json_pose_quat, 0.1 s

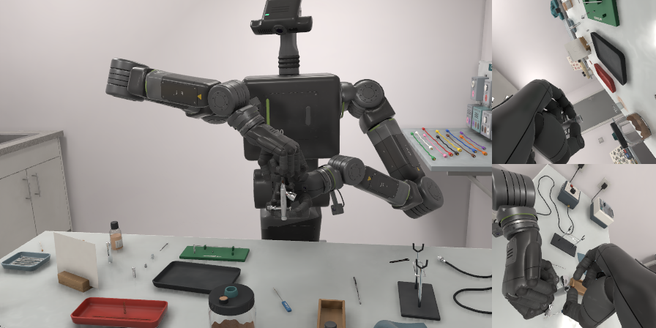R 442 -37 221, 3 5 -100, 34 94 6, 6, tips 17 32 107, 18 62 108, 6 44 74, -9 40 66, -21 40 59. L 446 -45 152, 91 -33 -24, 34 94 0, 0, tips 18 -35 106, 19 -55 108, 7 -45 63, -10 -43 56, -22 -42 51. Base. Camera 1378 -68 502, -97 -5 -24, -4 100 -4
{"right": {"position": [0.442, -0.037, 0.221], "rotation": [0.010, 0.174, 0.984, 0.027], "gripper": 0.006, "thumb": [0.017, 0.032, 0.107], "index": [0.018, 0.062, 0.108], "middle": [0.006, 0.044, 0.074], "ring": [-0.009, 0.040, 0.066], "little": [-0.021, 0.040, 0.059]}, "left": {"position": [0.446, -0.045, 0.152], "rotation": [0.605, 0.137, 0.777, -0.108], "gripper": 0.000, "thumb": [0.018, -0.035, 0.106], "index": [0.019, -0.055, 0.108], "middle": [0.007, -0.045, 0.063], "ring": [-0.010, -0.043, 0.056], "little": [-0.022, -0.042, 0.051]}, "base": [0.000, 0.000, 0.000]}

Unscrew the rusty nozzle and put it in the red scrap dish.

{"right": {"position": [0.443, -0.039, 0.221], "rotation": [0.005, 0.174, 0.984, 0.031], "index": [0.017, 0.062, 0.108], "little": [-0.021, 0.040, 0.060]}, "left": {"thumb": [0.019, -0.055, 0.094], "index": [0.024, -0.034, 0.090], "ring": [-0.010, -0.042, 0.057]}}
